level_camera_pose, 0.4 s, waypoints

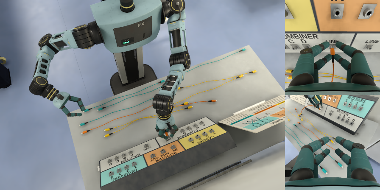R -332 906 302, 77 50 -41, -47 0 -88, 14, tips 19 -15 131, 19 15 131, -19 15 131, -19 -15 131. L 95 975 206, 15 90 -40, -93 0 -37, 14, tips 19 15 131, 19 -15 131, -19 -9 128, -19 11 129. Base. Camera 1075, -3 92 39, 100 3 0
R417726325577550459453500412014t500500500i500500500m500500500r500500500 L524744302515590460407500463014t500500500i500500500m500500500r500500500 B500500500

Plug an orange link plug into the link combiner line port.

R433728330584548474470501405013 L522738305516590459407500464018t500503500i500497500m500497500r500503500
